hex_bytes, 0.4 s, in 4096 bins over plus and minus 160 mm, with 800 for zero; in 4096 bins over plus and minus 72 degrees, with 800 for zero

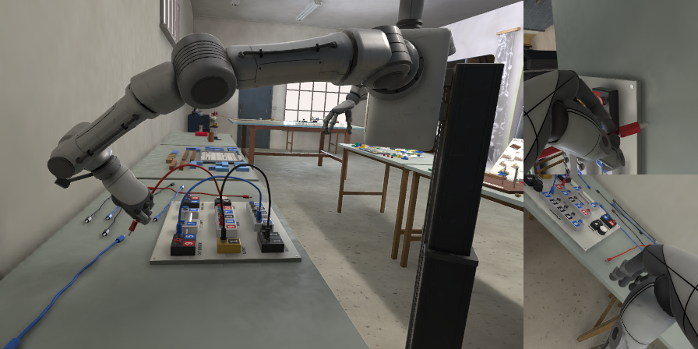R 359 97 1566, 0 100 0, -93 0 -37, 104, tips 9 -10 133, 25 112 135, 7 113 135, -11 113 131. L -298 298 836, -1 74 67, -87 -33 36, 0, tips 18 -42 123, 19 -58 124, 7 -49 68, -11 -47 60. Base. Camera 400, 1 20 98, 100 -5 0

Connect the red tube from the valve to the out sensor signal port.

80080080080080080000080080080080080080080080080080080080047A6067948776B56B1FFF800800800800800800800800800800800800800800800
